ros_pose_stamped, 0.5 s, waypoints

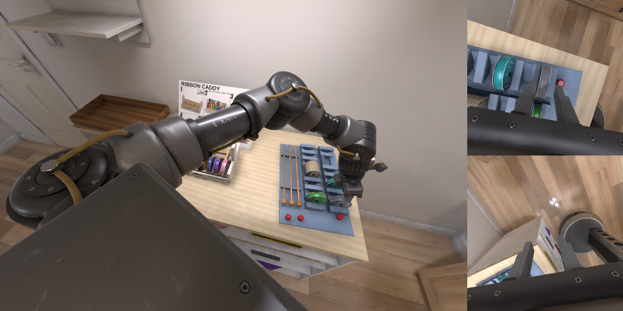R 446 -415 313, 0 0 -100, -98 -18 0, 40. L 611 -73 118, 17 -30 -94, -87 -49 0, 32. Base. Head 40 50. Camera 109 50 706, 49 41 -77, 64 -77 0
right_pose: {position: {x: 0.4461, y: -0.4145, z: 0.3131}, orientation: {x: 0.769, y: -0.639, z: 0.002, w: 0.001}}
right_gripper: {position: 0.0401}
left_pose: {position: {x: 0.6115, y: -0.0734, z: 0.1182}, orientation: {x: 0.851, y: -0.495, z: 0.150, w: 0.088}}
left_gripper: {position: 0.0315}
base: {forward: 0.0000, left: 0.0000, turn_left: 0.000}
head: {pan: 0.697, tilt: 0.873}

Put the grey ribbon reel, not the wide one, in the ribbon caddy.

right_pose: {position: {x: 0.4461, y: -0.4149, z: 0.3129}, orientation: {x: 0.769, y: -0.639, z: 0.001, w: 0.001}}
left_pose: {position: {x: 0.6129, y: -0.0730, z: 0.0735}, orientation: {x: 0.851, y: -0.495, z: 0.151, w: 0.088}}
left_gripper: {position: 0.0325}
head: {pan: 0.695, tilt: 0.873}
